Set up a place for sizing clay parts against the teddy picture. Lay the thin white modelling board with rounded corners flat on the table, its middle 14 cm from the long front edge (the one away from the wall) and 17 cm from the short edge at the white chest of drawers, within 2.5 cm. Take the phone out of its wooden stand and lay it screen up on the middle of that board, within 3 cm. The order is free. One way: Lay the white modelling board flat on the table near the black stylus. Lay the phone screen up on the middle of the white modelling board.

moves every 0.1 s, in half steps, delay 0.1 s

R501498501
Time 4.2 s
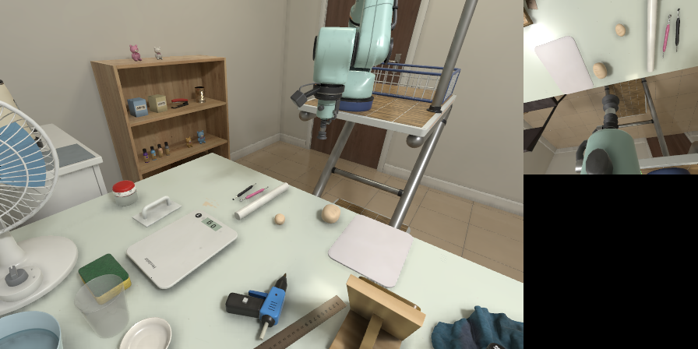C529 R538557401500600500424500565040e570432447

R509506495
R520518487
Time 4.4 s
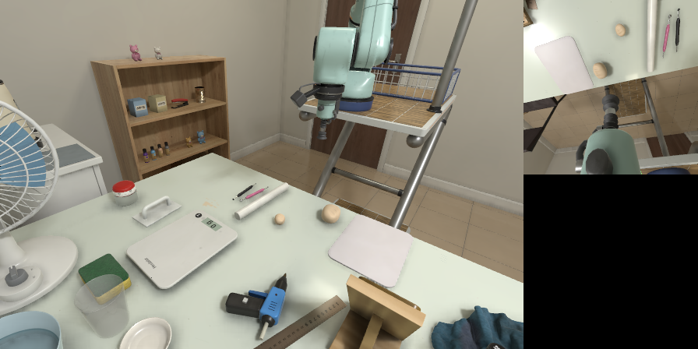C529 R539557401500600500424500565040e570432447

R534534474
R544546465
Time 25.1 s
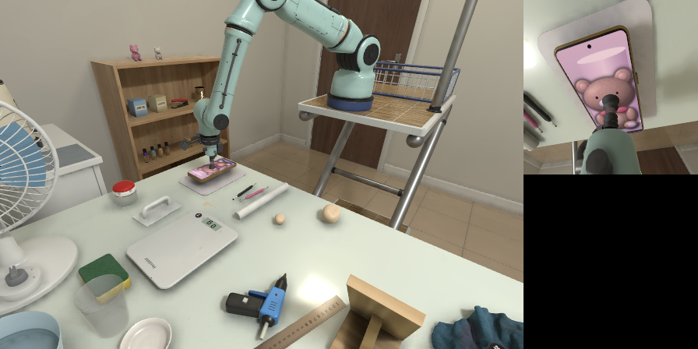C529 R458608457499600500426500568000e503476462

hold
R501506499
R501516499
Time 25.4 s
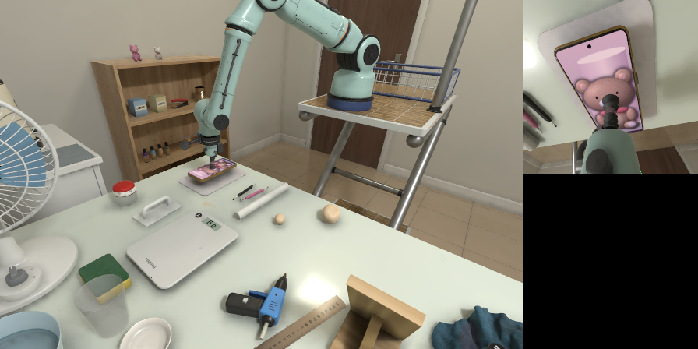C529 R458608457499600500426500568000e503476461

R501518499
R501516499
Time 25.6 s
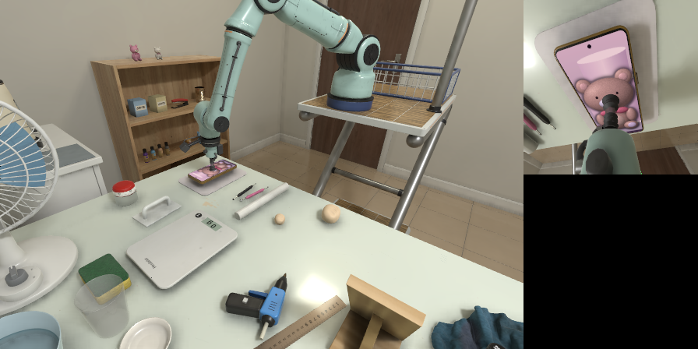C529 R459610456499600500426500568000e502477461

R503512500
R501508501500500500530
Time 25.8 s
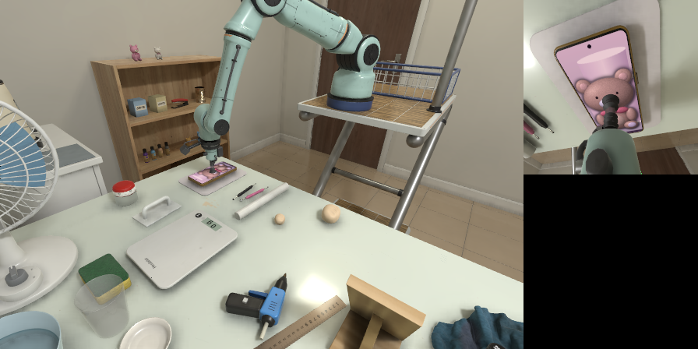C529 R458612456499600500426500568000e502479461

R500502500
hold
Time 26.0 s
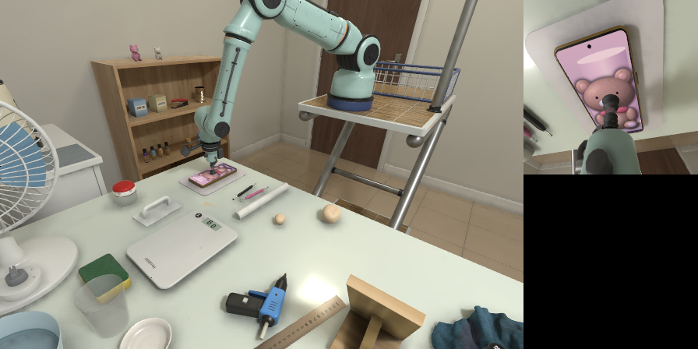C529 R459614456499600500426500568000e501480460

hold
hold
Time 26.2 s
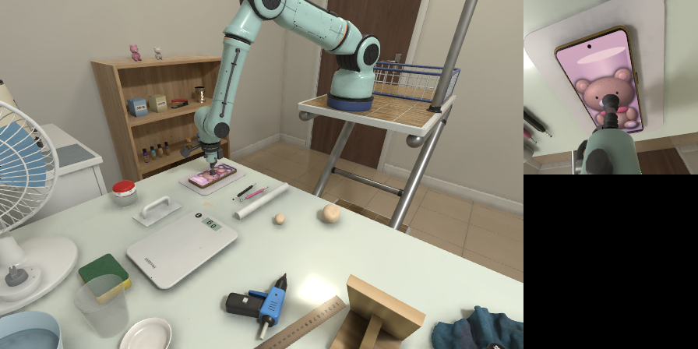C529 R458614456500600500426500568040e501481460

hold
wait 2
R503480500
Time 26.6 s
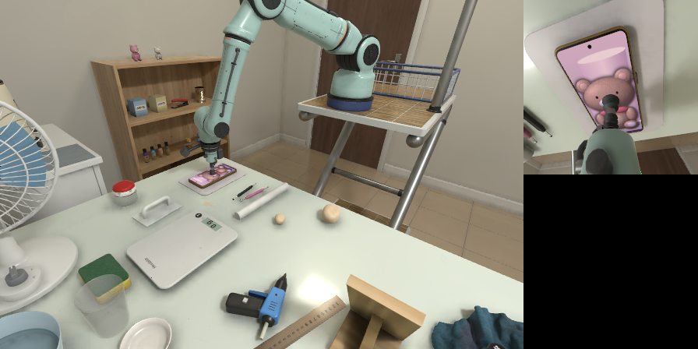C529 R458614456499600500426500568040e501480460

R503460500
R501440501
